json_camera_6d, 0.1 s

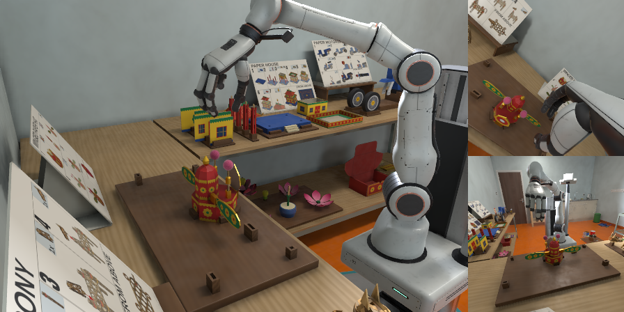R -27 -136 1001, -6 87 48, -87 19 -45, 50, tips 21 30 177, 33 102 178, 9 102 178, -14 57 94, -30 56 84. Base. Camera 542, 0 -93 -37
{"arm": {"position": [-0.027, -0.136, 1.001], "rotation": [0.488, 0.448, -0.749, -0.871, 0.190, -0.453], "gripper": 0.050, "thumb": [0.021, 0.030, 0.177], "index": [0.033, 0.102, 0.178], "middle": [0.009, 0.102, 0.178], "ring": [-0.014, 0.057, 0.094], "little": [-0.030, 0.056, 0.084]}, "base": [0.000, 0.000, 0.000]}

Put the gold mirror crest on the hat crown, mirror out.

{"done": true}
